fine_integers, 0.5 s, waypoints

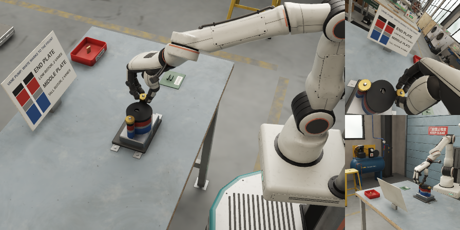R 611 -25 129, 1 -1 -100, 83 -56 1, 17, tips 20 46 176, 34 83 177, 8 85 177, -15 61 79, -31 60 72. Base. Camera 479 975 1097, 2 -69 -72, -100 -7 4
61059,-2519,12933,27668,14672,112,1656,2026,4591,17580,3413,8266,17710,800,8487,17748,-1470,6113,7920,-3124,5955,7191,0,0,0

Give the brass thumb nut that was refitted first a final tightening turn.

61054,-2562,12922,27753,14561,121,2372,2085,4281,17640,3450,8669,17743,794,8793,17799,-1467,6107,7920,-3224,5955,7191,1,9,4
